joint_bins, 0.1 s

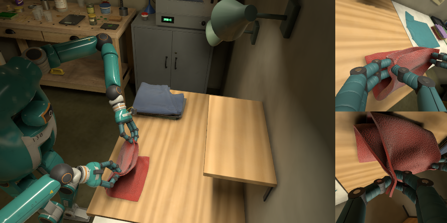R joints 48 59 -48 120 52 -47 -33, 490 -93 933, 53 56 -64, -36 83 43, 0, tips 0 -7 143, 12 10 146, -12 10 145. L joints 82 68 -91 118 -138 23 -4, 498 92 934, 51 -58 -64, -37 -81 45, 0, tips 0 8 143, 12 -7 145, -12 -7 144. Torso joints 486. Base. Camera 776 -622 1783, -12 74 -66, 98 19 3

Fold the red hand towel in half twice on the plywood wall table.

132 127 126 121 140 127 123 0 128 128 128 128 128 128 128 128 128 138 124 116 121 147 121 119 0 128 128 128 128 128 128 128 128 128 128 128 128 128
